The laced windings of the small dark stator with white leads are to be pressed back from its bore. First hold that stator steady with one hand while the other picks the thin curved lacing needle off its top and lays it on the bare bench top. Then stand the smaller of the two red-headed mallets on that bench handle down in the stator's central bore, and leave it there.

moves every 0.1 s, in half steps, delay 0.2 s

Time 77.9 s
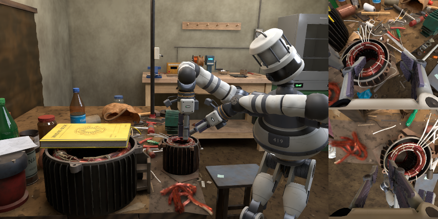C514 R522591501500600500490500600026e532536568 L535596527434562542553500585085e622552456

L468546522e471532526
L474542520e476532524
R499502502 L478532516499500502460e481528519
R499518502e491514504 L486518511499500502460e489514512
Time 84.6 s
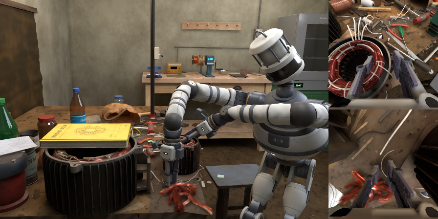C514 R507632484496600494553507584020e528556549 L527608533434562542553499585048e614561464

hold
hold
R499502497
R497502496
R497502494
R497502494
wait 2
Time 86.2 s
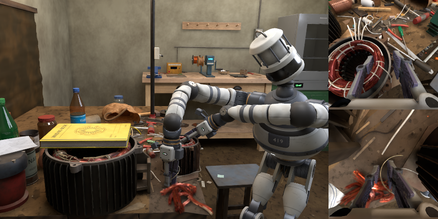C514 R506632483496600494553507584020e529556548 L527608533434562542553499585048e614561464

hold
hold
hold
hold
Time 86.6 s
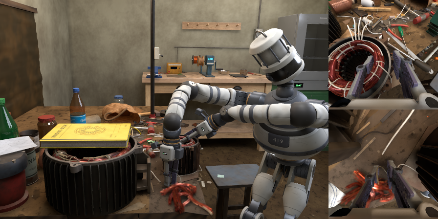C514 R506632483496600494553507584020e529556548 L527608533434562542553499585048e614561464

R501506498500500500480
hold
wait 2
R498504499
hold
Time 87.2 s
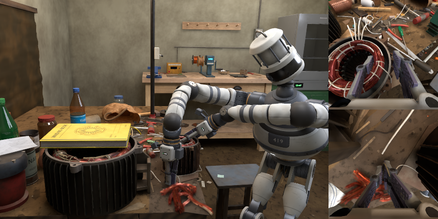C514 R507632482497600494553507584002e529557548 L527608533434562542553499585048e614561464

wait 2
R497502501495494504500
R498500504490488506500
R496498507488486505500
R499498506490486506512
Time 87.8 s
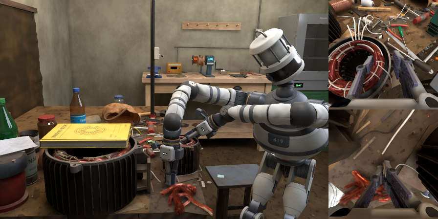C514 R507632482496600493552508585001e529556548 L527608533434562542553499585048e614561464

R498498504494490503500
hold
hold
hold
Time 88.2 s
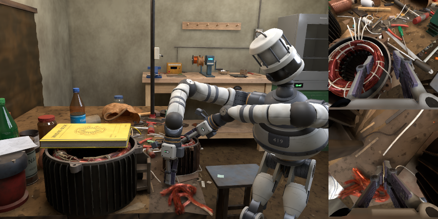C514 R506632484493599486544516589006e527555554 L527608533434562542553498585048e614561464

hold
hold
hold
hold
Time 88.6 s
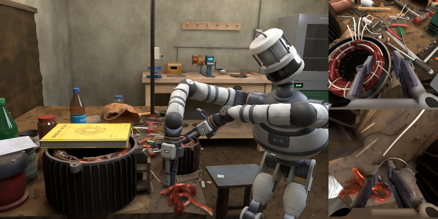C514 R506632484493599486544515589018e527555554 L527608533434562542553498585048e614561464

hold
R500498500502500496528
R500498500505500491500
R500498500507500486500
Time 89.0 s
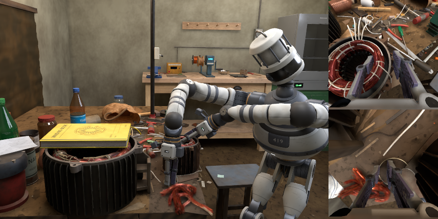C514 R506632484493599486544515589018e527555554 L527608533434562542553498585048e614561464

R498498499506500485500
R500500500505498487500
R501500498503498490500
R500502500
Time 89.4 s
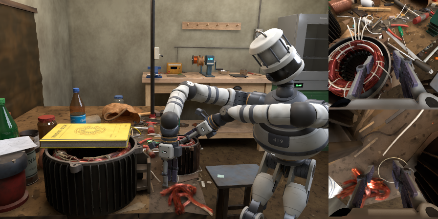C514 R506631484501599490544509589046e527557551 L527608533434562542553498585048e614561464

R499504502
hold
hold
R495502502
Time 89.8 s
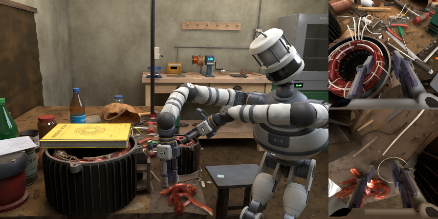C514 R506632483506599491544506590046e527559549 L527608533434562542553498585048e614561464

R492502503
R489502503
R489502503
R487502503
R489502503
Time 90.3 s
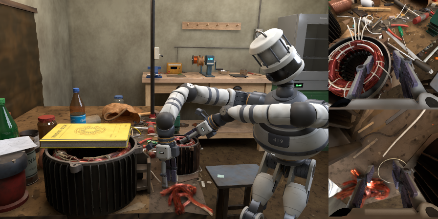C514 R505632484506599491544505590046e527559549 L527608533434562542553498585048e614561464

R489502503
R490502502
R493502501
hold
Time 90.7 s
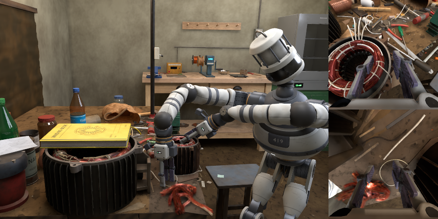C514 R503632484506599491544505590046e527560549 L527608533434562542553498585048e614561464

hold
hold
hold
hold
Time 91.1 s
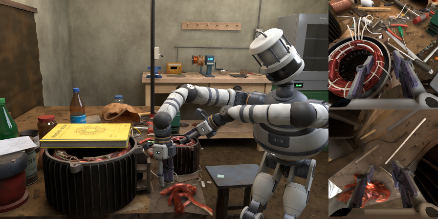C514 R502632484506599491544505590046e527560549 L527608533434562542553498585048e614561464

hold
hold
R501486503504496502500
R504468502504492505495
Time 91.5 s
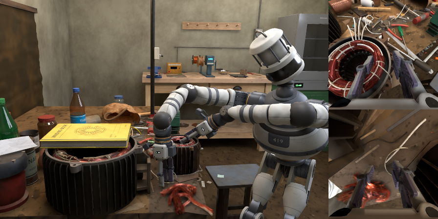C514 R502632484506599491544505590046e527560549 L527608533434562542553498585048e614561464

R511452501506486505500
R517448502508480506481
R529462501508474506500
R538478501506472505485
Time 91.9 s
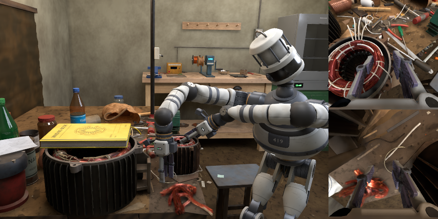C514 R503626485504600494540504592046e528557549 L527608533434562542553498585048e614561464

R538490501505474503500
R530494502504472502500
R518496500502444501500
R507500499500412500500
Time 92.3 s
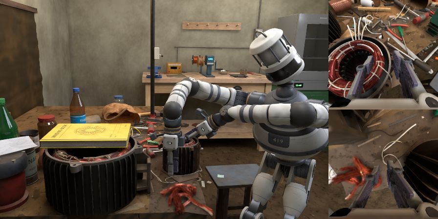C514 R509621485500600499523501597018e529552549 L527608533434562542553498585048e614561464

R500502500501392498500
R500502500501384498500
R500500500500384500500
R502500501500384500500
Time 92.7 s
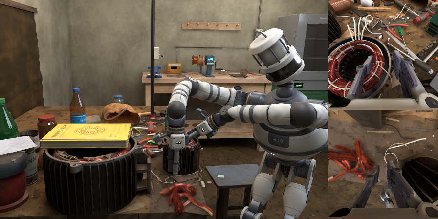C514 R512621485500600500472500596018e529553550 L527608533434562542553498585048e614561464

R500500500500386500500
R500500500500384500500
R500500500500386500500
R500500500500384500500
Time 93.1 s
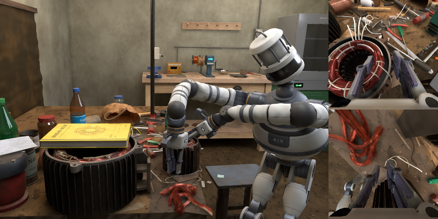C514 R512621485500600500408500539018e528555550 L527608533434562542553498585048e614561464

R500500500500384500500
R500500500500384500500
R500500500500384500500
R500500500500386500500
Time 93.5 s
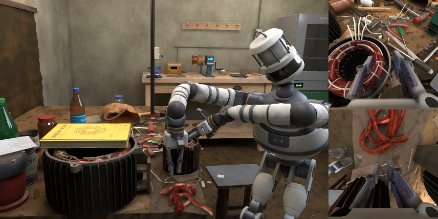C514 R512621485500600500407500462018e527557551 L527608533434562542553498585048e614561464

R500500500500384500500
R500502500500390500500
R490508502500420500500
R481514502500454500500
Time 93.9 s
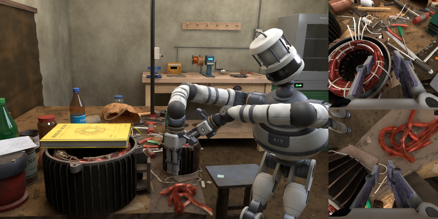C514 R512620485500600500452500412018e527558551 L527608533434562542553498585048e614561464

R475518501500476500500
R475518501500480500500
R478516500500484500500
R482512500500488500500
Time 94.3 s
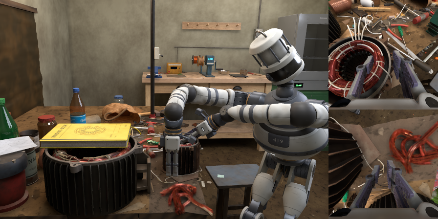C514 R509623485500600500490500400018e527561550 L527608533434562542553498585048e614561464

R491508500500494500500
hold
R500500500
hold
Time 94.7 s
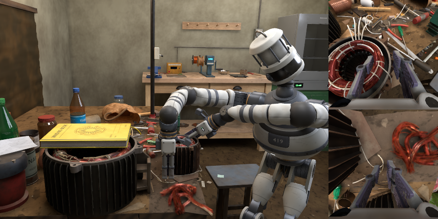C514 R505625485501600500500500400018e527563549 L527608533434562542553498585048e614561464

hold
R504506502502494501504
R506514501503490499500
R509518500503488499500
R507518499503488499500
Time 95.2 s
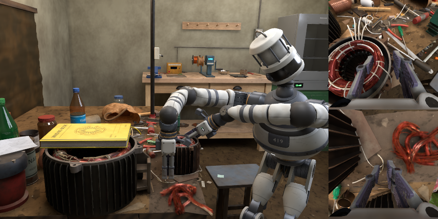C514 R505626485500600500502500400018e527563549 L527608533434562542553498585048e614561464

R504520500503490499500
R502522501501492498500
R498520499
R496516500
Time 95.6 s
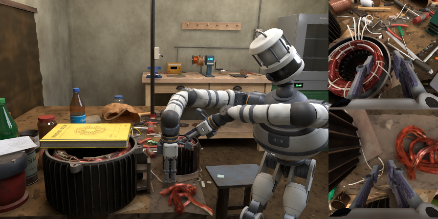C514 R507630485501600502509502400022e527565548 L527608533434562542553498585048e614561464

hold
hold
hold
R497502501502500501478
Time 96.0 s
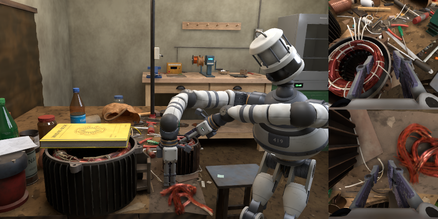C514 R506632485501600502510502401022e527566547 L527608533434562542553498585048e614561464

hold
hold
hold
hold
hold
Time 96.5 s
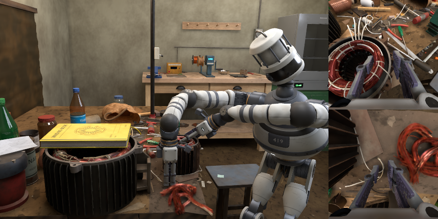C514 R506632485501600502511502401022e527566547 L527608533434562542553499585048e614561464

L498500499498500504500
hold
hold
R502494501
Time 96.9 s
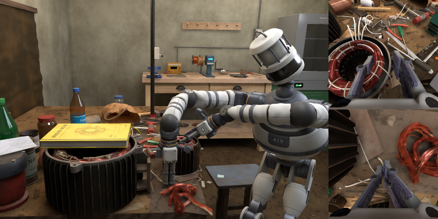C514 R506633485501600503510503401002e527566547 L527608533434562542553499585048e614561464

R502490501
R500484500
R498486499
R499490497
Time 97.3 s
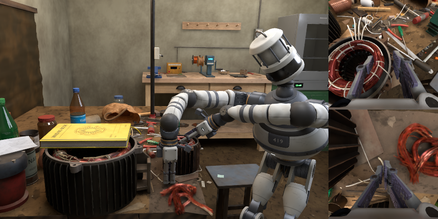C514 R506632485501600503511503401002e527566547 L527608533434562542553499585048e614561464

R501496498
hold
hold
hold
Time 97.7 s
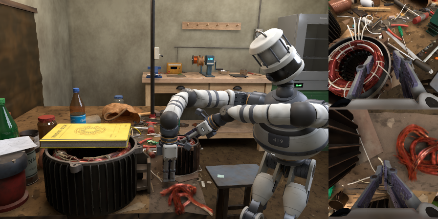C514 R506630485501600503510503401002e527565547 L527608533434562542553499585048e614561464

R500500496500496500500
R500500491498490499500
R499500488498486499500
R499500488500486500500
R498500486500486500500
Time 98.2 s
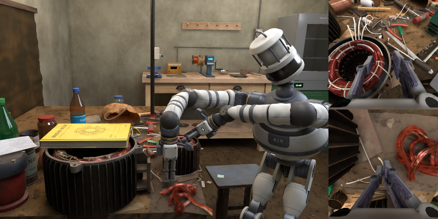C514 R506630484501600502515502401002e528565546 L527608533434562542553499585048e614561464

R500500487500486500500
R500500487500486500500
R499500488500488500500
R500506487500488500500
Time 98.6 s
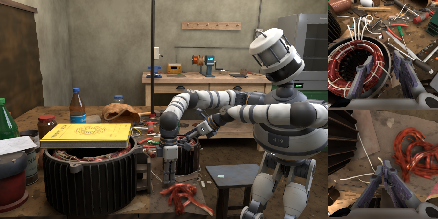C514 R506630482501600502524502403002e529566543 L527608533434562542553499585048e614561464

R499512488499490502500
R499516493499492502500
R499514497500496500510
R500508500500500500507
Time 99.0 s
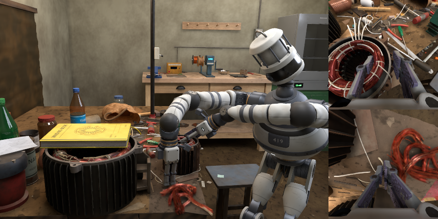C514 R506631479501600503531502405002e530567540 L527608533434562542553499585048e614561464

hold
R499500502500500500500
hold
hold
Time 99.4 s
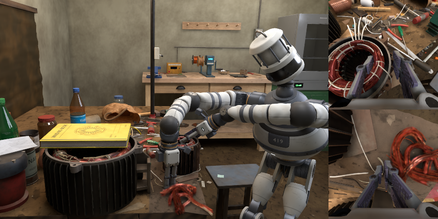C514 R506632479501600503532502405016e530568540 L527608533434562542553499585048e614561464

hold
hold
hold
hold
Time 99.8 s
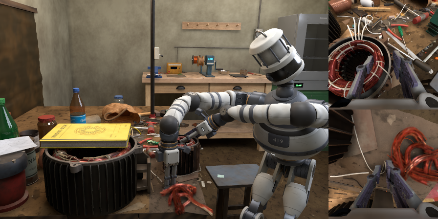C514 R506632479501600503532502405013e530568540 L527608533434562542553499585048e614561464

hold
hold
hold
R501484498
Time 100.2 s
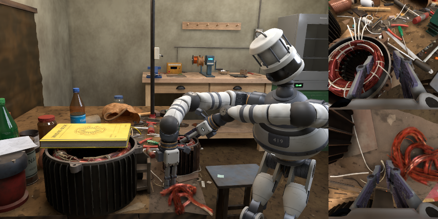C514 R506632479501600503532502405013e530568540 L527608533434562542553499585048e614561464

R500466500
R502450501498504499500
R504450505498508499500
R507460508500514500500
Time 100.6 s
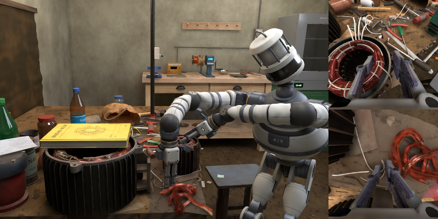C514 R506628479501600502532502405013e530565541 L527608533434562542553499585048e614561464

R511472510499518502500
R511480513499524502500
R515482515497526501500
R512484515498526499500
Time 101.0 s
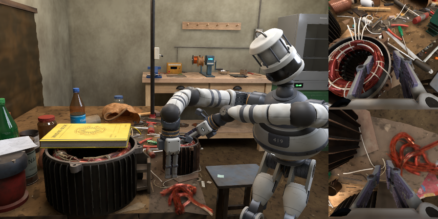C514 R508621481500600501523501403013e529561544 L527608533434562542553499585048e614561464

R513486514498522499500
R509492509500514500500
hold
hold
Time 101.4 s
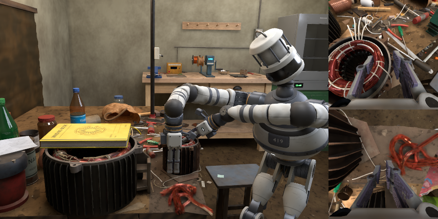C514 R510618483500600500508500400013e528559548 L527608533434562542553499585048e614561464

hold
R500500500500546500500
R500500500500592500500
R500500500500618500500
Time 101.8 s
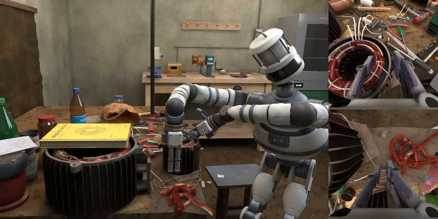C514 R510618484500600500503500400013e528558549 L527608533434562542553499585048e614561464

R500500500500618500500 L498498499498500504536
R500500500500620500500
R500498500500622500500
R500500500500622500500
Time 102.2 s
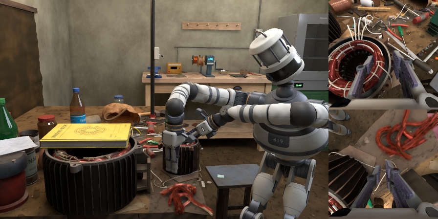C514 R510618484500600500433500426013e528557549 L527608533434562542553499585048e614561464

R500496500500616500500
R500472504500590500500
R499442506500558500504 L501498498
R499424511500542500500 L513486493
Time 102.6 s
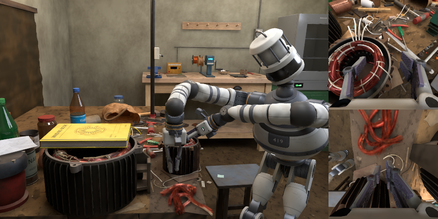C514 R510617484500600500400500496013e529555548 L527608533433562542553500585084e614560464

R501416512500540500505 L526472484
R499414515500540500500 L541456474
R499418520500540500507 L551446468e543464457
R495428531499540497500 L556440466e547464457
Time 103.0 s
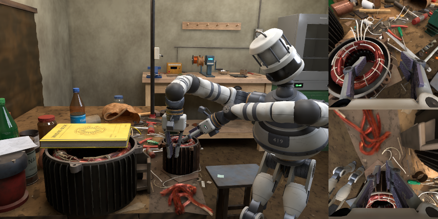C514 R510600486500600500405500530018e531547551 L531603530433561542553500585084e618556460

R493440548499540497500 L557440464e552466457
R488460575497538496500 L557442464
R483476597496536495500 L557440464
R482494612494534495500 L558442467
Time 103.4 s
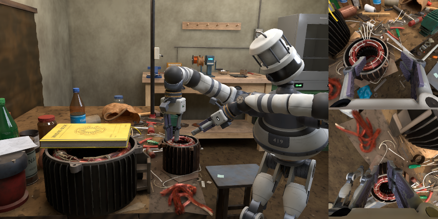C514 R509589493501600499415501552020e531543555 L541593524433561542553500585084e625551453

R482500617495532493503 L555444468
R482504617495532493500 L546452472e546484477
R480504616495532493504 L533466479e535494480
R480506618495532493500e501552602 L519482490
